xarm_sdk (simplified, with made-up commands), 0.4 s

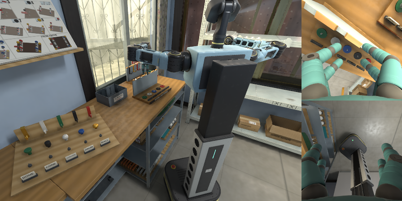R 348 -301 271, 0 0 -100, -68 -73 0, 112, tips 19 -66 131, 19 66 131, -19 66 131, -19 -66 131. L 546 306 210, 0 1 -100, 97 -25 0, 39, tips 19 28 131, 19 -28 131, -19 -27 131, -19 27 131. Base. Camera -691 541 676, 83 -19 -52, -22 -98 0
right.set_servo_cartesian([348.2, -300.9, 270.5, -180.0, 0.2, -43.2])
right.set_gripper_position(850)
right.move_thumb(18.6, -65.9, 131.2)
right.move_index(18.6, 65.8, 131.2)
right.move_middle(-18.6, 65.7, 131.2)
right.move_ring(-18.6, -65.8, 131.2)
left.set_servo_cartesian([545.6, 306.4, 210.3, 179.9, -0.4, 75.5])
left.set_gripper_position(297)
left.move_thumb(18.6, 27.6, 130.5)
left.move_index(18.6, -27.6, 130.6)
left.move_middle(-18.6, -27.2, 130.7)
left.move_ring(-18.6, 26.8, 130.5)
base.move(0.0, 0.0, 0.0)

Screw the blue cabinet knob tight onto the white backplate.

right.set_servo_cartesian([347.5, -301.7, 270.5, -180.0, 0.1, -43.2])
right.move_index(18.6, 65.7, 131.2)
right.move_ring(-18.6, -65.7, 131.2)
left.set_servo_cartesian([545.0, 305.5, 210.9, 179.8, -0.3, 75.4])
left.set_gripper_position(299)
left.move_thumb(18.6, 27.1, 130.5)
left.move_index(18.6, -27.3, 130.5)
left.move_middle(-18.6, -26.6, 130.7)
left.move_ring(-18.6, 27.0, 130.5)
base.move(-40.7, 85.4, 12.5)
